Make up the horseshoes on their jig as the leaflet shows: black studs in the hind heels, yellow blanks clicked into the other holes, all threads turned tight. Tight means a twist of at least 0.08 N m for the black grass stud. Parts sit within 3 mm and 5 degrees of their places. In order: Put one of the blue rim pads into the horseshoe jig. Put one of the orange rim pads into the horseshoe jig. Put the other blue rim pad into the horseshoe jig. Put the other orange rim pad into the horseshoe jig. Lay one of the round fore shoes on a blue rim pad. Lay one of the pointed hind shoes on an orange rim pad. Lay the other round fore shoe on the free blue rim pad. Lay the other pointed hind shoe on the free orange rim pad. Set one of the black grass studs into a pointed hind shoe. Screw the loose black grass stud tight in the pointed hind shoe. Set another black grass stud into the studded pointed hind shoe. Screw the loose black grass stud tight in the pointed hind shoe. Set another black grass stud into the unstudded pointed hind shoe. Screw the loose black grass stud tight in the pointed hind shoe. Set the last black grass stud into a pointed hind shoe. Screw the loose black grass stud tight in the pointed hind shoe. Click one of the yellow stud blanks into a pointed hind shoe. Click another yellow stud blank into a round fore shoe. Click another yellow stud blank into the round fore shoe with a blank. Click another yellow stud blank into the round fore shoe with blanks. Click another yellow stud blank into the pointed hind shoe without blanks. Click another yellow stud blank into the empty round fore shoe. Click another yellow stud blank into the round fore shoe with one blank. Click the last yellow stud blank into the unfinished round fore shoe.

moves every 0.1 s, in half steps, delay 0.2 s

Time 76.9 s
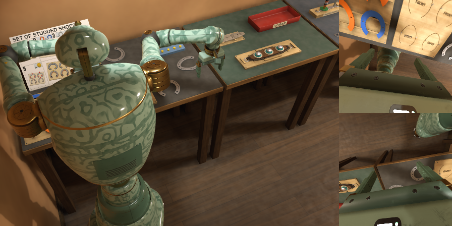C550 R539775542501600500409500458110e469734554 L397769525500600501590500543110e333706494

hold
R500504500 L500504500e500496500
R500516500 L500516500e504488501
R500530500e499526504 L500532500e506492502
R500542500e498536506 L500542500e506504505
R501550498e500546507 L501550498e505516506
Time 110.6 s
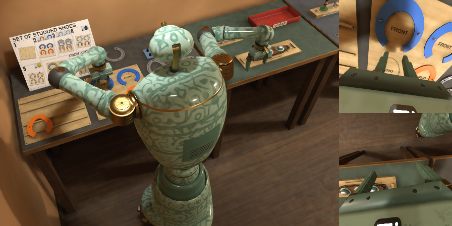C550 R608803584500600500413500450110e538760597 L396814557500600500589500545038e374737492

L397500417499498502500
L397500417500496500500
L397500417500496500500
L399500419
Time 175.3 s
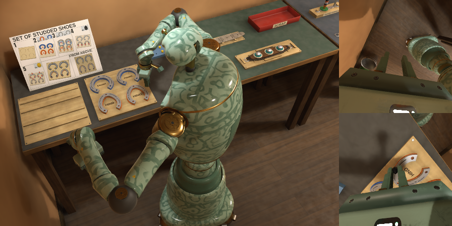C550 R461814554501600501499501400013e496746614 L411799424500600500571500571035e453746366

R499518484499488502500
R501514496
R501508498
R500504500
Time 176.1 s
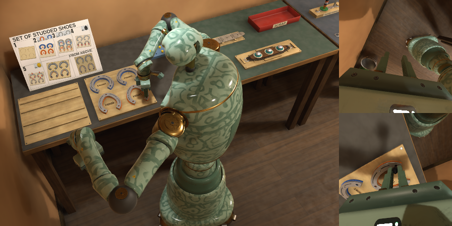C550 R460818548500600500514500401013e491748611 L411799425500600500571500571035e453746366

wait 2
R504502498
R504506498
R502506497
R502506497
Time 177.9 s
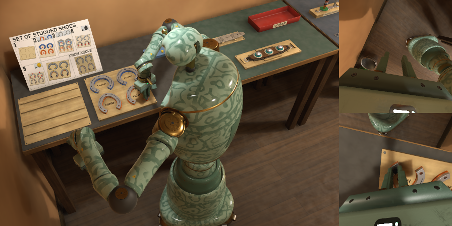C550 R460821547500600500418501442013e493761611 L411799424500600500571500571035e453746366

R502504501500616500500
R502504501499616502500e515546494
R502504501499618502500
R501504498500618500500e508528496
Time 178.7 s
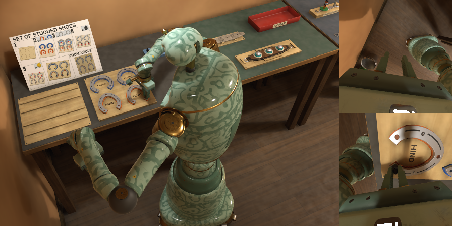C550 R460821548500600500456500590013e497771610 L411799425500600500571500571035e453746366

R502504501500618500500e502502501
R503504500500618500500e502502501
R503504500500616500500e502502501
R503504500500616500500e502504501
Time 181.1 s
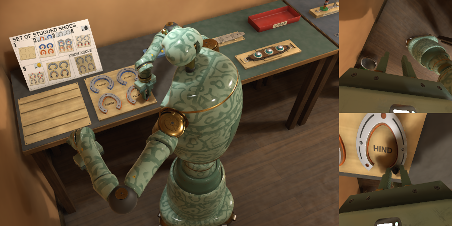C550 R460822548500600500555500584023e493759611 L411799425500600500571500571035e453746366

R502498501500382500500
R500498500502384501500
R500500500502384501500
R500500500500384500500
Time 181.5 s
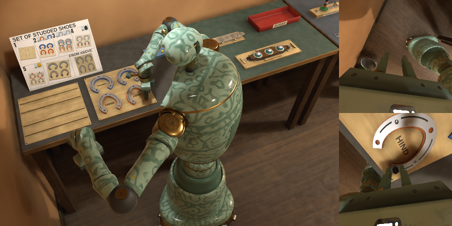C550 R460822548500600500460500592023e491752611 L411799425500600500571500571035e453746366

R500498500500384500500
R500498500501384498500
R501498498501384498500
R501498498500384500500e490462490
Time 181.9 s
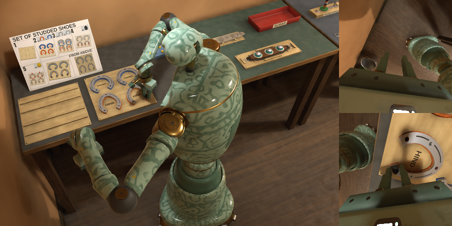C550 R460822548500600500408500539023e489745610 L411799425500600500571500571035e453746366

R502498501500384500500
R502498501500384500500
R500500500500384500500
R500500500500384500500
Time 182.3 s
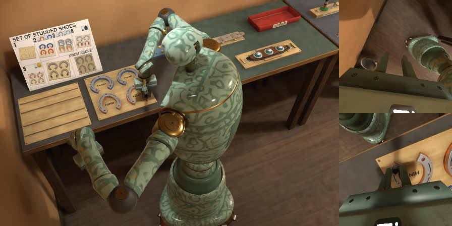C550 R460821548500600500416500445023e488737608 L411799425500600500571500571035e453746366

R500498500503384500500
R501498498503382500500
R501498498500392500500
R500498500500432500500
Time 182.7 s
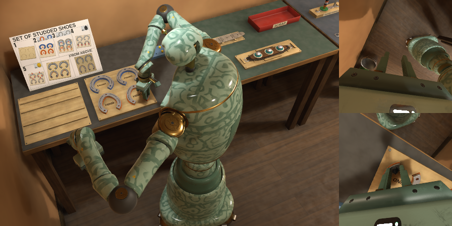C550 R460821548500600501478501403023e485731605 L411799425500600500571500571035e453746366

hold
hold
hold
R502500501500500500500
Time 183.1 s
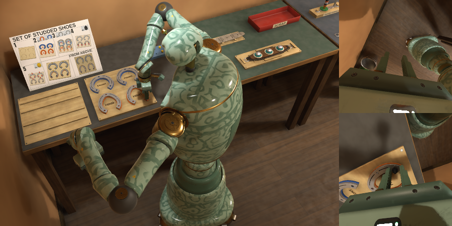C550 R460821547500600500519500402023e485728604 L411799425500600500571500571035e453746366

R502500501500500500485
hold
hold
hold
R501500498500508500494
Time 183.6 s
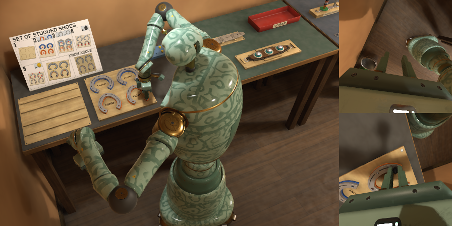C550 R460821548500600500519500402014e485728604 L411799425500600500571500571035e453746366

R501500498500548500500
R500500500500592500500
R500500500497612500500
R501500498497616500500
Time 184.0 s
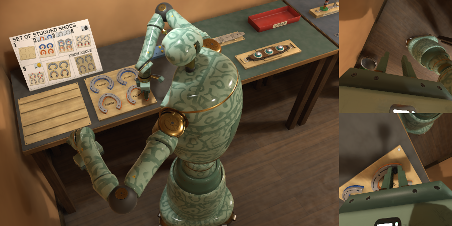C550 R460821548500600501484501401013e486731605 L411799425500600500571500571035e453746366

R501500498500616500500
R501500498500616500500
R500500500499618502500
R502500501499616502500
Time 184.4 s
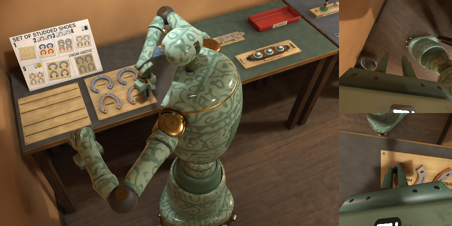C550 R460821547500600501409501459013e487738608 L411799425500600500571500571035e453746366

R501500498499616502500
R501500498497616500500
R501500498497616500500
R500500500499616502500
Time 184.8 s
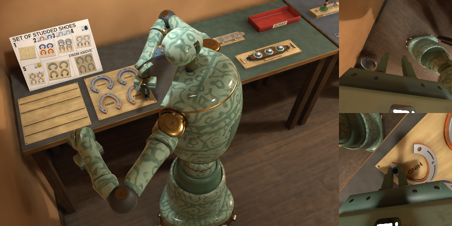C550 R460821547500600500406500533013e489745610 L411799425500600500571500571035e453746366

R500500500500616500500
R500500500500616500500
R501500498499616502500e509528502
R503500500499616502500
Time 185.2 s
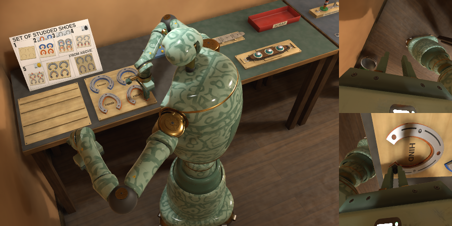C550 R460821548500600500475500597013e491752611 L411799425500600500571500571035e453746366

R503500500500616500500
R501500498500616500500
R500500500499616502500
R500500500499618502500
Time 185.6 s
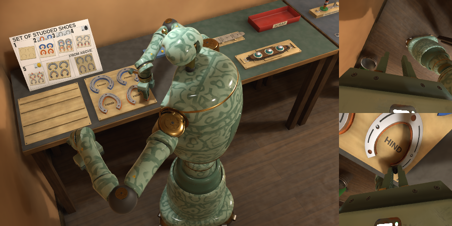C550 R460821547500600500549500587013e493759611 L411799425500600500571500571035e453746366

R500500500498616499500
R501500498497616500500
R503500500499616502500
R503500500500608500500
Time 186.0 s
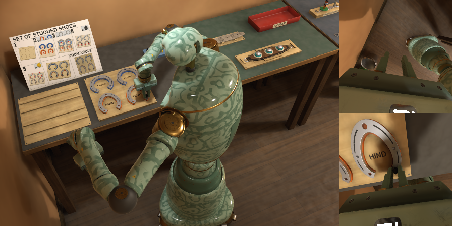C550 R460822548500600500598500518013e496767610 L411799425500600500571500571035e453746366

R501500498500568500500
hold
hold
R500500500500500500500
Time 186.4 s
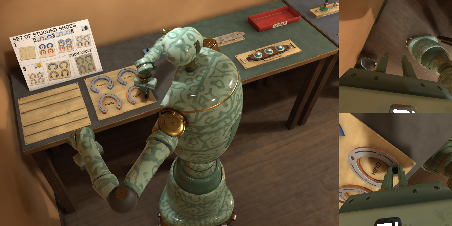C550 R460822548500600501594500467013e497772609 L411799425500600500571500571035e453746366

R500500500500500500510
hold
hold
hold
R503498500500492500500
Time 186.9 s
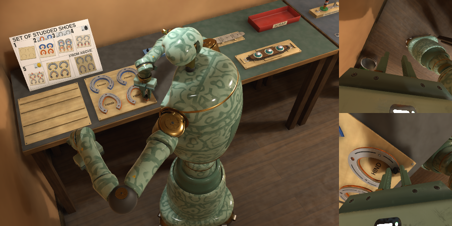C550 R460822548500600500594500467023e497772609 L411799425500600500571500571035e453746366

R503498500500452500500
R500500500500408500500
R500500500500388500500
R500498500500384500500
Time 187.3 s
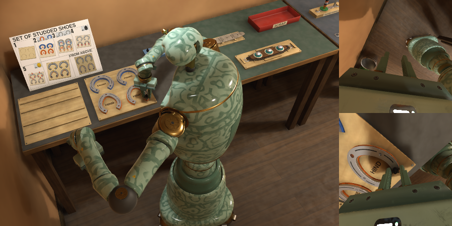C550 R460822547500600500600500502023e496769610 L411799425500600500571500571035e453746366

R500498500500384500500
R500498500500384500500
R500498500500384500500
R501500498500384500500
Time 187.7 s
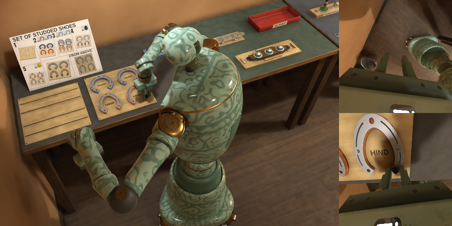C550 R460822548500600500571500570023e494761611 L411799425500600500571500571035e453746366

R501500498500384500500
R500498500502384501500
R500498500502384501500
R503498500500384500500
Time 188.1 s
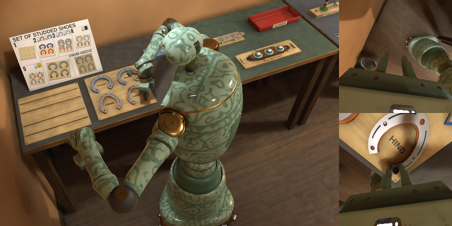C550 R460822547500600500481500598023e492753611 L411799425500600500571500571035e453746366

R502498501500384500500
R500500500500384500500
R500500500501384498500
R500498500501384498500
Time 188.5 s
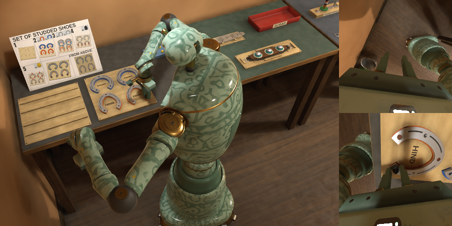C550 R460822548500600500419500558023e490746610 L411799425500600500571500571035e453746366

R500498500500384500500e488458489
R501500498500384500500
R501498498500384500500
R502498501500382500500
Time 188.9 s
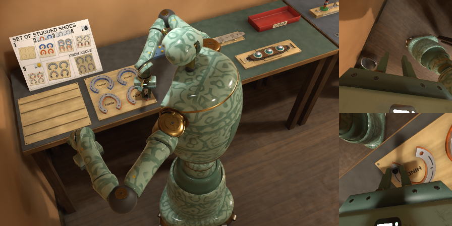C550 R460822548500600500403500475023e488738608 L411799425500600500571500571035e453746366

R502500501500382500500
R500500500501384498500
R500498500502384501500
R500498500502392501500
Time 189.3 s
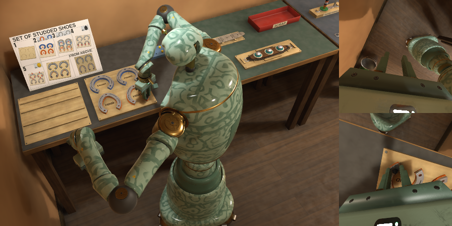C550 R460822548500600500467500405023e486732605 L411799425500600500571500571035e453746366

R501498498500432500500
hold
R500500500
hold
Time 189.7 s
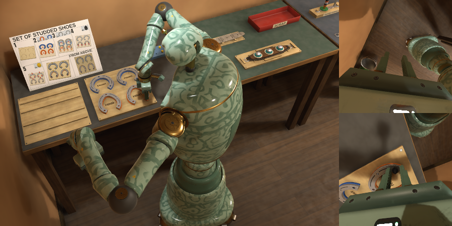C550 R460822547500600500519500402023e485728604 L411799425500600500571500571035e453746366

hold
hold
R502498501500500500485
hold
hold
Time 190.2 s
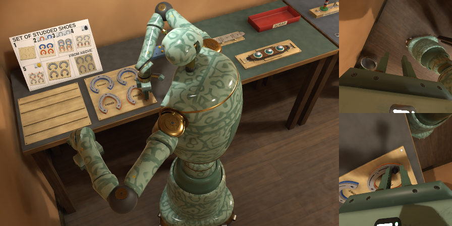C550 R460822548500600500518500402014e485728604 L411799425500600500571500571035e453746366

hold
R501500498500526500494
R501500498500572500500
R501500498500604500500
R503500500500614500500
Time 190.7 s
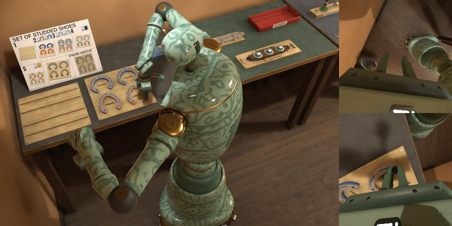C550 R460822548500600500504500400013e485730605 L411799425500600500571500571035e453746366

R503500500498616499500
R501500498498616499500
R501500498500616500500
R501500498499618502500
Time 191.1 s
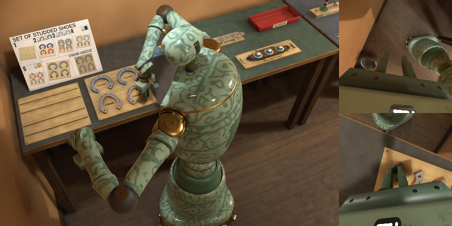C550 R460822548500600500427500431013e487736607 L411799425500600500571500571035e453746366

R501500498497618500500
R501500498497616500500
R501500498499616502500
R501500498500616500500
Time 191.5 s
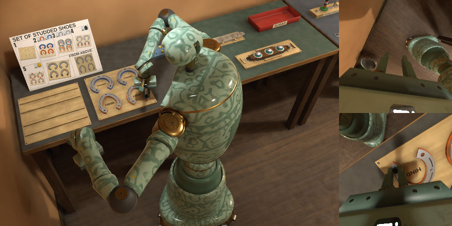C550 R460822548500600500401500512013e489744610 L411799425500600500571500571035e453746366

R501500498499616502500
R501500498499616502500
R500500500497616500500
R500500500497616500500
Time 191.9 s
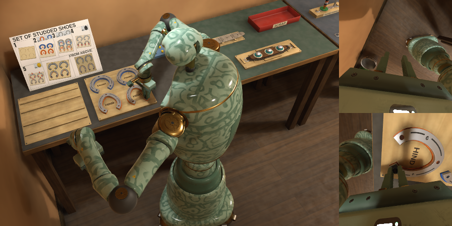C550 R460822547500600500455500589013e491751611 L411799425500600500571500571035e453746366

R500500500500618500500
R503500500500616500500
R503500500500616500500
R503500500498616499500
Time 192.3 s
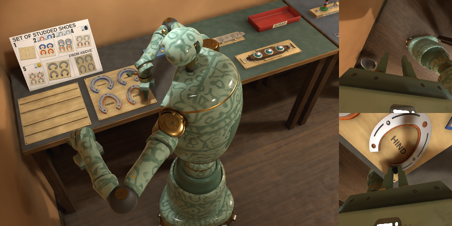C550 R460822547500600500529500596013e493759611 L411799425500600500571500571035e454746366

R500500500498616499500
R500500500500616500500
R501500498500616500500
R501500498499616502500
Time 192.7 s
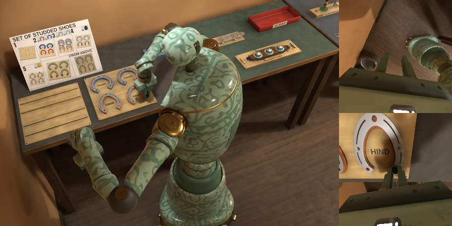C550 R460822548500600500592500539013e495767611 L411799425500600500571500571035e454746366

R501500498499590502500e508522496
R501500498500544500500
hold
hold
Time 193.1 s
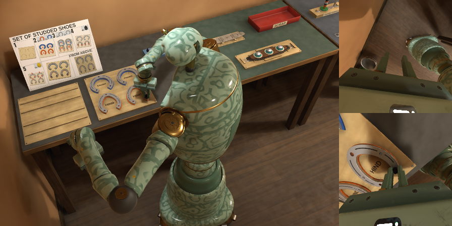C550 R460822547500600501594500467013e497771609 L411799425500600500571500571035e453746366

R502500501
hold
R502500501500500500510
hold
hold
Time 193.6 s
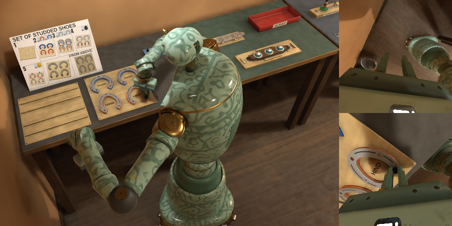C550 R460822547500600500594500467014e497771610 L411799424500600500571500571035e453746366

hold
R501498498500474500500
R501498498500428500500
R500500500500396500500
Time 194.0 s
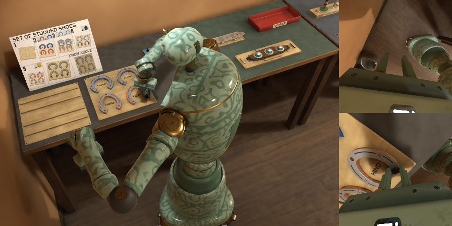C550 R460822547500600500598500481023e497771610 L411799425500600500571500571035e453746366

R500500500500384500500
R500498500500384500500
R500498500500384500500
R500498500500384500500
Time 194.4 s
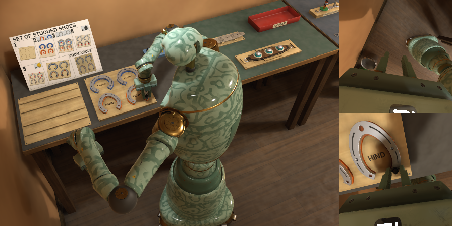C550 R460822547500600500579500562023e495763611 L411799425500600500571500571035e453746366

R500498500500384500500
R500498500500384500500
R500500500500384500500
R500500500500384500500
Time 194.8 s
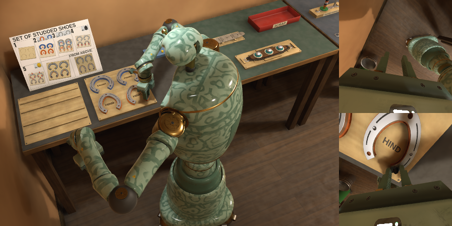C550 R460822548500600500514500599023e492756611 L411799425500600500571500571035e453746366

R501498498500384500500
R501498498500384500500
R500498500500384500500
R500498500500384500500
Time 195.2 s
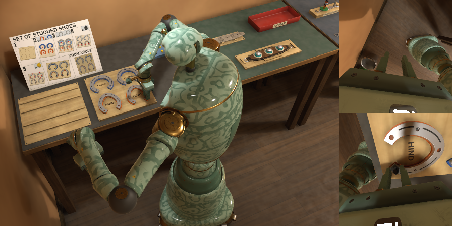C550 R460822547500600500425500567023e490749610 L411799425500600500571500571035e453746366

R502500501500384500500
R502500501500384500500
R500498500500384500500
R501498498500384500500
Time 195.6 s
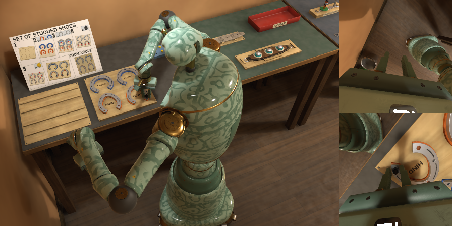C550 R460822548500600500400500497023e489742609 L411799425500600500571500571035e453746366

R501500498500384500500
R500500500502384501500e490462487
R502498501502384501500
R500498500501382498500
